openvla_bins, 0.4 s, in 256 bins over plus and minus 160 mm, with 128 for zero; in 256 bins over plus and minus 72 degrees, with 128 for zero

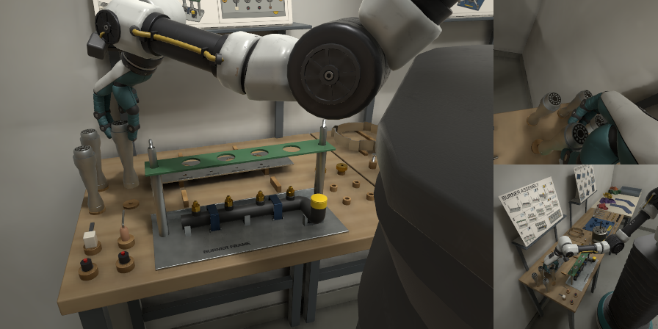R -233 -61 664, 2 90 44, -87 -20 45, 32, tips 15 22 124, 24 69 125, 7 69 125, -10 42 56, -22 41 51. Base. Camera 393, -2 -90 -44

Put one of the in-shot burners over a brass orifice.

191 100 108 128 147 138 45 128 128 128 128 128 128 128 128 128 128 128 128 128 128 128 128 128 128
